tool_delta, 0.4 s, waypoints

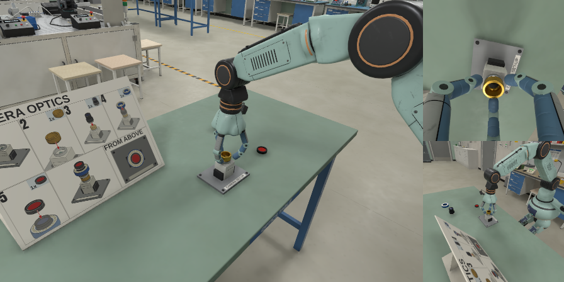R 65 467 653, -1 100 1, 47 1 -88, 41, tips 0 -28 147, 25 14 146, -25 14 146. Base. Camera 551, 3 54 84, 100 -5 0

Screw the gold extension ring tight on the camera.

R500500500500500499495t500505500i496498500m504498500
